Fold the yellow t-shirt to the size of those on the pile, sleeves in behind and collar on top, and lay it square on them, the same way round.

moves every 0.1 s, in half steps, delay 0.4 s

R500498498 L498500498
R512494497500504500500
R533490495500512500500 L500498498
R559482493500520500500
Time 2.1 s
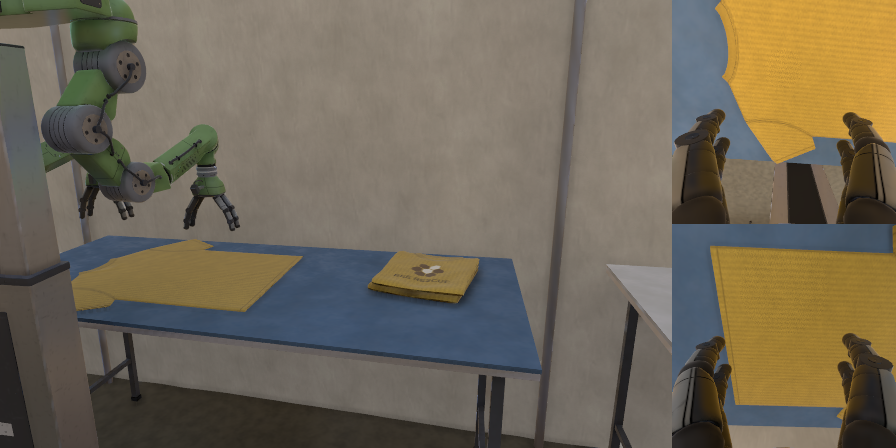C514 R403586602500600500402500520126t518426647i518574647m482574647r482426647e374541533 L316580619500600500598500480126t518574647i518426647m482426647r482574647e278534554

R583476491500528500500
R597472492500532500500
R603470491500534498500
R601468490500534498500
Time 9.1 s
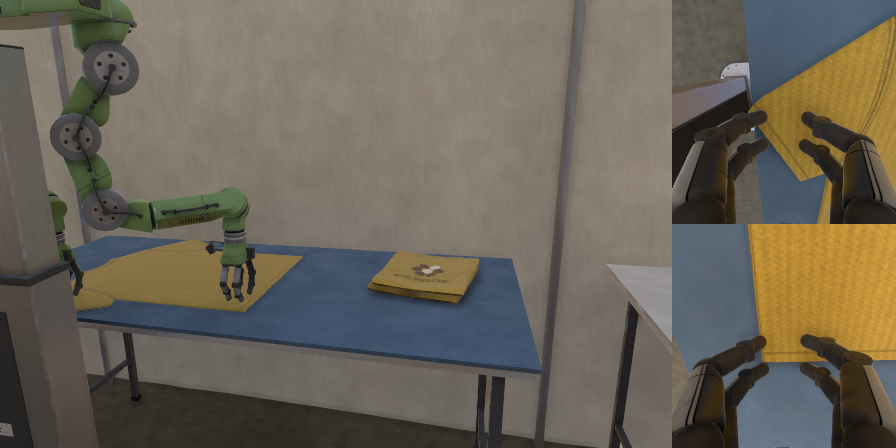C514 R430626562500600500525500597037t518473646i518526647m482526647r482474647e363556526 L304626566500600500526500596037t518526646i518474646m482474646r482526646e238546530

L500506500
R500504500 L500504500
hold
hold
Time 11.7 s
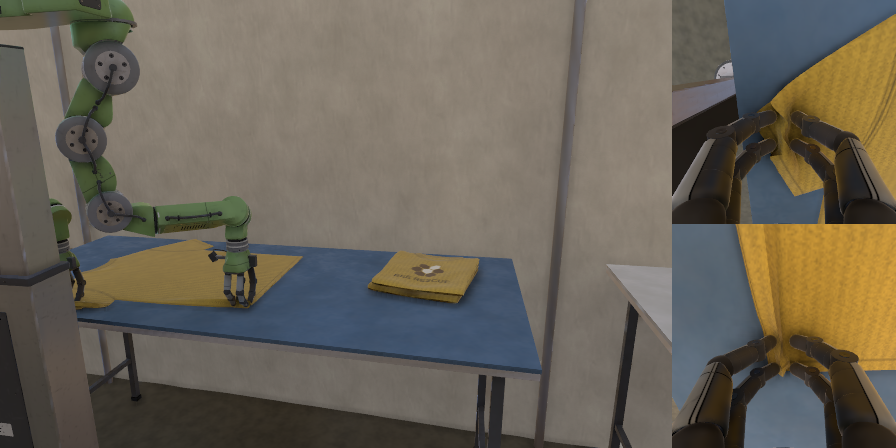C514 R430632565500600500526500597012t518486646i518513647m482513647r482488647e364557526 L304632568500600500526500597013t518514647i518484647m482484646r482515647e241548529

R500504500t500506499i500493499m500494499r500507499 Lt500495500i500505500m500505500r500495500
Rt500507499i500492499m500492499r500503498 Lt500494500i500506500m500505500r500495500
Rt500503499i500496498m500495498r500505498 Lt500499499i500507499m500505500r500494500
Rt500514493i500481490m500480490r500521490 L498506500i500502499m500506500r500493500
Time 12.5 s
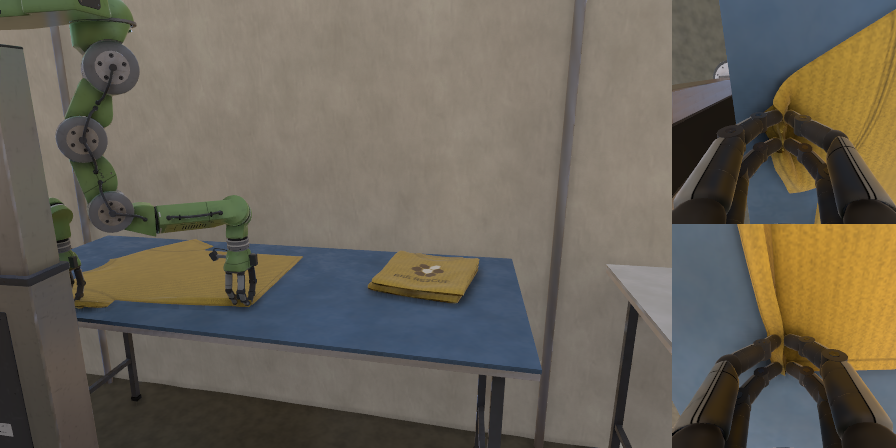C514 R431631566500600500526499597001t518490648i518507648m482508648r482490648e365557527 L305631569500600500525500597001t518507648i518491648m482490648r482507648e243548529

Lt500470481i500541471m500540471r500460470
hold
Li500540472
hold
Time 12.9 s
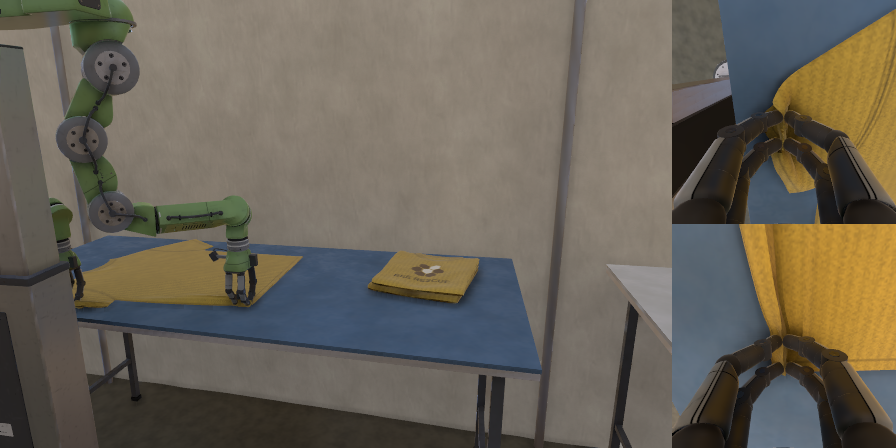C514 R431632566500600500526500597000t518491647i518506647m482508647r482493647e365557527 L305631569501600500526500597000t518507647i518492647m482491647r482507648e243548529

R500504500 L498504500
R500500500 L498494500
R500494500 L498482500
R500490502 L500472502
R500488502 L501466506
R500484502 L503458508
R502482504 L503454512
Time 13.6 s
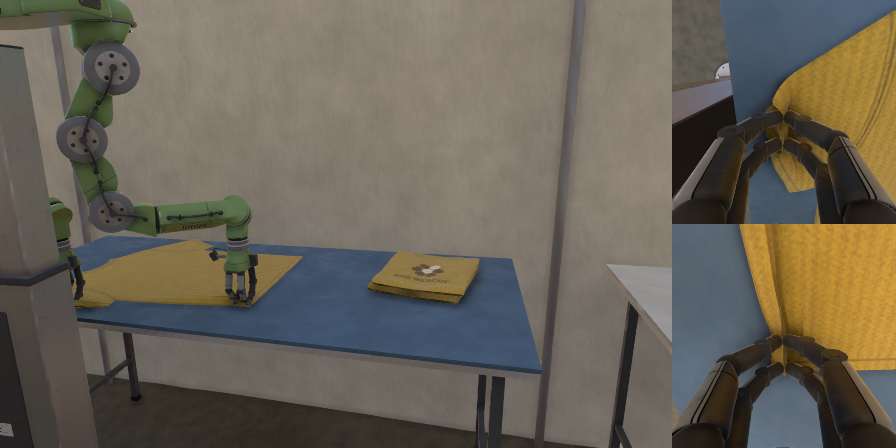C514 R431631566500600500526500597000t518491647i518506647m482508647r482493647e365557527 L305630569500600500526500597000t519506647i518492647m482491647r482506647e242548529

R503482506 L505452516
R501482508 L506452523
R501482510 L508452527
R503482512 L509452531
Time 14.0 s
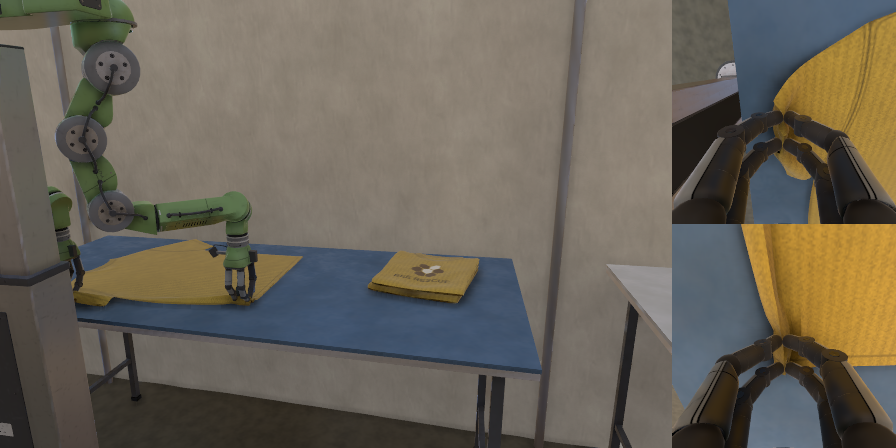C514 R431628566500600500526500597000t518491647i518506647m482508647r482493647e365557527 L305622571501600500526500597000t519506647i518492647m482491647r482506647e242547527

R505482512 L511454537
R505484512 L511458541
R505484514 L512460543
R505484516 L514462547
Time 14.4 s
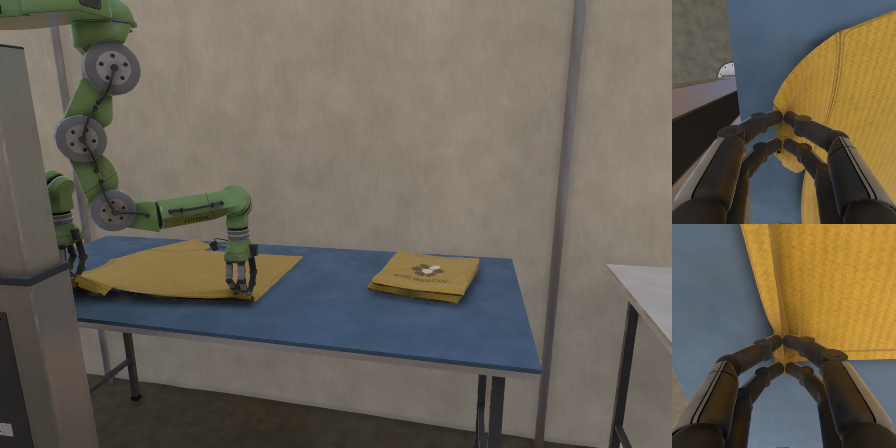C514 R431624568500600500526500597000t518491647i518506647m482508647r482493647e366556527 L306612576501600500525500597000t519506647i518492647m482491647r482506647e246546526

R504486518 L514466549
R504488518 L514470551
R504490518 L515472555
R504490518 L515476557
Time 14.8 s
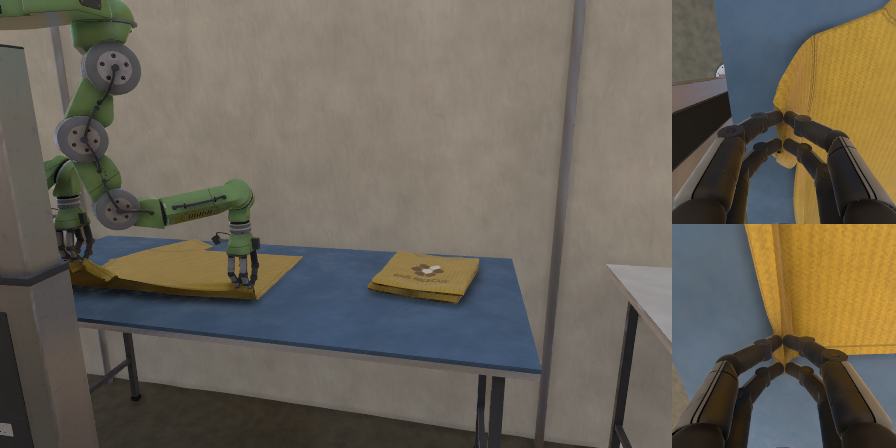C514 R432621571500600500526500597000t518491647i518506647m482508647r482493647e368556528 L309603585501600500526500597000t519506647i518492647m482491647r482506647e255547528

R506490521 L515480559
R506492521 L517484560
R504494520 L517488560
R504494520 L515492557
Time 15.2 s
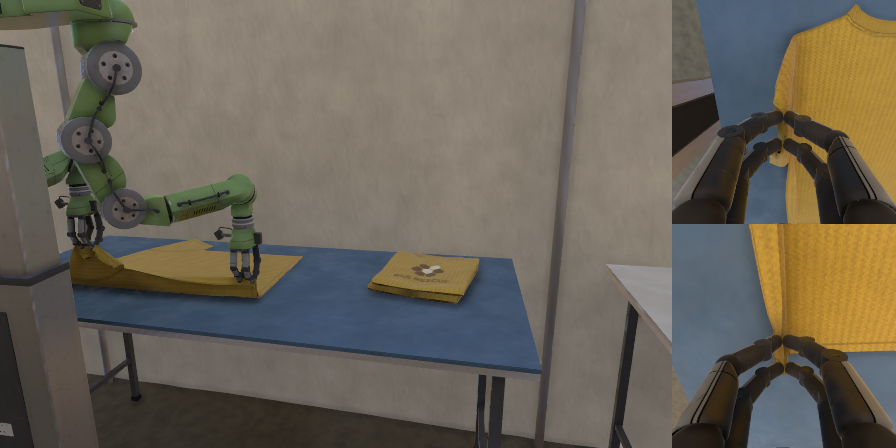C514 R433618575500600500526500597000t518491647i518506647m482508647r482493647e371556530 L312596597500600500525500597000t519506647i518492647m482491647r482506647e265548535

R503496512 L509496535
hold
L498498498
hold
